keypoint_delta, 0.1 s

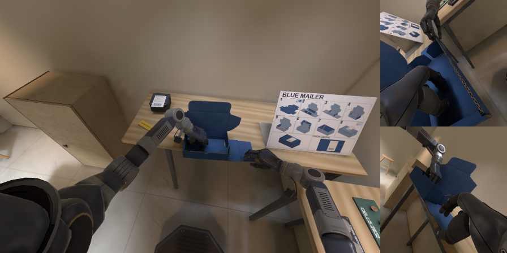R 293 645 341, -46 79 39, -60 -61 52, 33, tips 15 23 124, 23 71 125, 7 71 126, -10 40 66, -22 39 60. L 43 649 426, 0 100 0, -99 0 10, 20, tips 15 -30 124, 24 -64 125, 6 -64 125, -10 -40 63, -21 -40 57. Base. Camera 666, 0 75 66, 100 0 0

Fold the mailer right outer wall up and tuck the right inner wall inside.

R501513506495496505501501500t500500500i500500500m500500500r500500500l500500500 L499510499504500499495500500t500498500i500500500m500500500r500500501l500500500 B500500500
